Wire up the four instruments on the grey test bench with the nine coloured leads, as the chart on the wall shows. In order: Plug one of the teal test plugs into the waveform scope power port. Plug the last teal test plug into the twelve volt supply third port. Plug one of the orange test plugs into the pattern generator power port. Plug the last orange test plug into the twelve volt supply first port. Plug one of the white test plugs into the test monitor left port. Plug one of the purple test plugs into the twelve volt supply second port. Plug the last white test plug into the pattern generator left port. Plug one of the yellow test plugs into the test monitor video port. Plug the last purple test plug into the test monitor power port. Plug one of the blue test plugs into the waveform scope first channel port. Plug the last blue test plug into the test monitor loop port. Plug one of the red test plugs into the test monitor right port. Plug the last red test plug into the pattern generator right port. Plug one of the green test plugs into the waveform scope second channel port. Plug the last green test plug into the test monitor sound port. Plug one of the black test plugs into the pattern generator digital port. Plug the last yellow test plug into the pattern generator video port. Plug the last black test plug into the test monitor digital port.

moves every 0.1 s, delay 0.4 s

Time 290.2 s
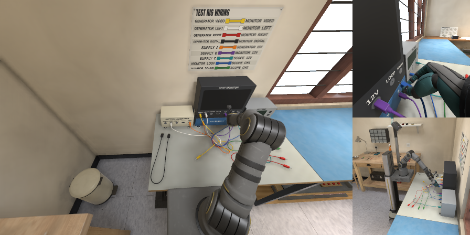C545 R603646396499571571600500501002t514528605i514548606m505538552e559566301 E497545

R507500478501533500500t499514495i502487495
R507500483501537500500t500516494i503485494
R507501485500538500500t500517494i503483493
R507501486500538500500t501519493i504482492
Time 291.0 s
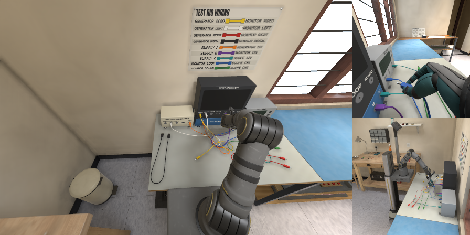C545 R608646380535569564588500452001t513529605i513548606m505538552e556566303 E497545

R541510507500515500500
R538509509500506500500
R521505509500495499500
R502499508500485499500
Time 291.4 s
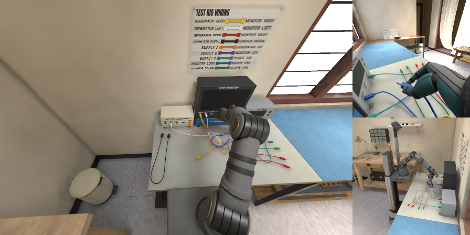C545 R614647376558568545561500421001t513529604i514548605m505538552e558576311 E497545

R487495507500476500500
R480493508500471500500t501514496i502487495
R477494509500468500500t501512497i502489496
R476494509500467500500t501514495i502487495
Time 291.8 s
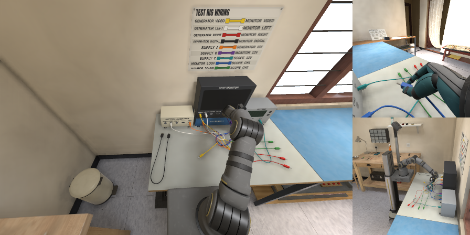C545 R624649379560568541557500418001t513529604i514548605m505538552e561581313 E497545

R476494509500466501500t502517494i502485494
R477494509500466501500t502519493i502483493e499478477
R477494510500466501500t502520492i502481491
R478495511500468500500
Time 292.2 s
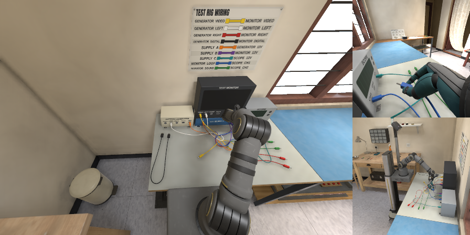C545 R617647383543568559581499442002t513528605i515548606m505538552e558571306 E497545

R480498516500473500500
R485500521500480500500t503519492
R491503523500488501500
R496504521
